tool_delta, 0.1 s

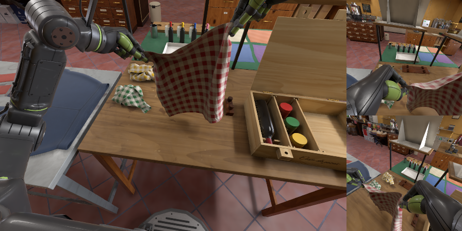R 144 146 393, -45 89 -5, -10 1 100, 0, tips 13 43 125, 17 52 126, 7 45 63, -10 43 56, -22 42 51. L -85 236 424, 68 72 9, 13 0 -99, 0, tips 13 -42 124, 17 -51 126, 6 -45 63, -10 -43 56, -22 -42 51. Base. Head 8 50. Camera 529, 0 77 64, 100 0 0

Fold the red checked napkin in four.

R487497508496498508500t507538481i508463478m500500500r500500500l500500500 L512499484493490507500t507464481i508536479m500500500r500500500l500500500 B500500500 E500500
